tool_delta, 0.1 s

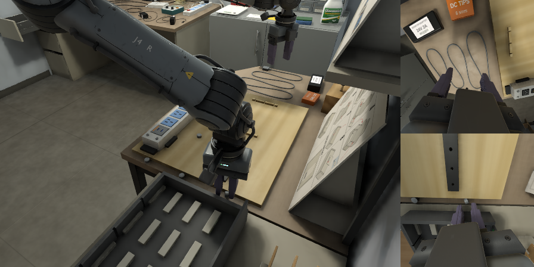R 46 492 400, 0 100 0, 95 0 -31, 20. L 281 409 944, 0 100 0, -87 0 -49, 66. Base. Camera 531, -2 63 78, 100 3 0

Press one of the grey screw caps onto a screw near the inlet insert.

R500500507500499500500 L500500500 B500500500
